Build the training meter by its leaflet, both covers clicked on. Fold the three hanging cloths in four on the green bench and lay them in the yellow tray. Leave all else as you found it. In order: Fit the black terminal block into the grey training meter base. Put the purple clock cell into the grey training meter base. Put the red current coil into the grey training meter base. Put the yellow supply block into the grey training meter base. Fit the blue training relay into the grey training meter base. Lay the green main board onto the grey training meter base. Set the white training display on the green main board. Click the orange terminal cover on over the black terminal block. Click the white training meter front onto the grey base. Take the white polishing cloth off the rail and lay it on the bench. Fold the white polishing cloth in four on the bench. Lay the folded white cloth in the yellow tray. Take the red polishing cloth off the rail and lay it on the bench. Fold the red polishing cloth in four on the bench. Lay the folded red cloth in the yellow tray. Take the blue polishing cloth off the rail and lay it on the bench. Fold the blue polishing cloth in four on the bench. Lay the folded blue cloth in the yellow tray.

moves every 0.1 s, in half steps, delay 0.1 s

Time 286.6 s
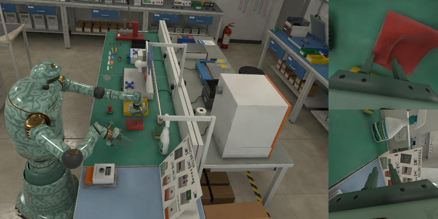C536 R477789554586550510550413506030e416747479 L483827659508600503404509472047e408779674

L508500504499500498506
L508500504500500497500
L508500504502500499507
L508500501
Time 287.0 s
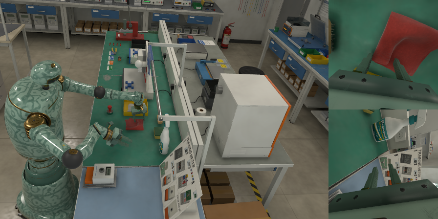C536 R477789554586550510550413506030e416747479 L485827659508600502404508472060e409778672

L508500501500500500507
L508500501
L507500503500498497507
L508500504
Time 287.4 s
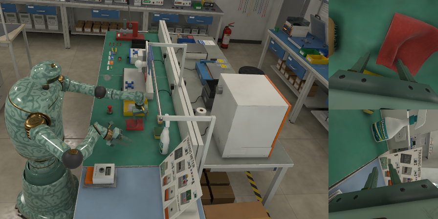C536 R477789554586550510550413506030e416747479 L486827660507600502404508472074e411776670

L508500504500500497507
L510500503
L507500503
L506500501500500500500
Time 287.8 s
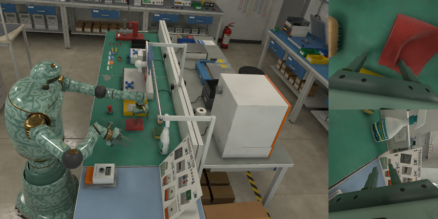C536 R477789554586550510550413506030e416747479 L488826660508600503404509472088e412774669

hold
hold
hold
L497500502
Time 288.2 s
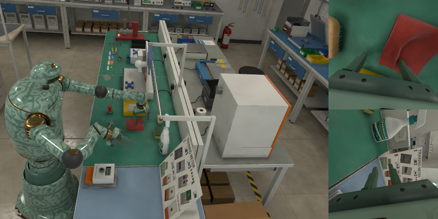C536 R477789554586550510550413506030e416747479 L489826660508600502404508472088e412773668

L494500502
L491500504
L488500504
L488500504
